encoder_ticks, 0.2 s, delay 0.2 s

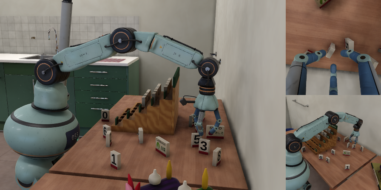R joints 7 54 50 1 69 -77, 648 -84 917, -2 0 -100, 35 94 0, 45, tips 0 -31 146, 26 15 146, -26 15 147. Torso joints 274. Base. Camera 613 -1229 1333, -18 96 -24, 98 18 0
2131,2665,2614,2061,2835,1173,45,0,-31,146,26,15,146,-26,15,147,274,0,0,2048

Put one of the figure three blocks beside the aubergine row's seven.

2132,2690,2573,2059,2845,1156,45,0,-31,146,26,15,146,-26,15,147,275,0,0,2048
